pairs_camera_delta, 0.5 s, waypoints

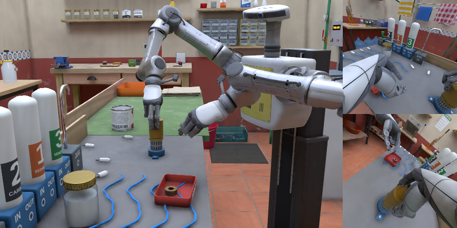R -58 36 1265, 2 97 24, -10 24 -97, 58, tips 12 13 134, 26 87 135, 6 87 135, -11 46 61. L 47 55 1075, -49 60 63, 69 -18 70, 7, tips 16 -34 134, 17 -68 135, 7 -47 80, -11 -43 72. Base. Camera 457, -1 -97 -23

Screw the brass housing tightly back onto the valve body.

R: position x=+1 y=+0 z=-1 rotation rx=-0.4 ry=-16.5 rz=-3.5 grip=+5 thumb thumb_x=-1 thumb_y=-2 thumb_z=+0 index index_x=+0 index_y=+3 index_z=+0 middle middle_x=+0 middle_y=+2 middle_z=+0 ring ring_x=+0 ring_y=-3 ring_z=+10 | L: position x=+0 y=+0 z=+0 grip=-1 thumb thumb_x=+0 thumb_y=+0 thumb_z=+0 index index_x=+0 index_y=+1 index_z=+0 middle middle_x=+0 middle_y=+0 middle_z=+0 ring ring_x=+0 ring_y=+0 ring_z=+0 | base forward=+0 left=+0 turn_left=+0.0
